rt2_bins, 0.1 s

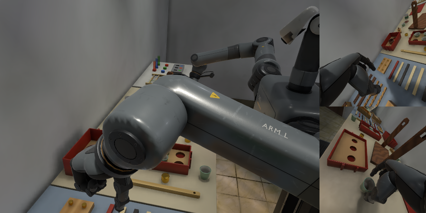R 379 -533 48, -1 -1 -100, 50 87 -1, 33, tips 17 12 124, 27 80 125, 6 44 75, -13 41 67. L 480 420 305, 0 -1 -100, -88 48 0, 28, tips 17 -15 124, 26 -77 125, 6 -44 75, -13 -40 66. Base. Camera 346 695 636, 15 -88 -46, -98 -18 4

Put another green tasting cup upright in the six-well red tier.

0 128 128 126 128 128 128 203 128 126 128 128 129 128 128 128 128 128 128 128 128 128 128 128 128 128 180 128 128 128 128 128 128 128 128 128 128 128 128 128 128 128
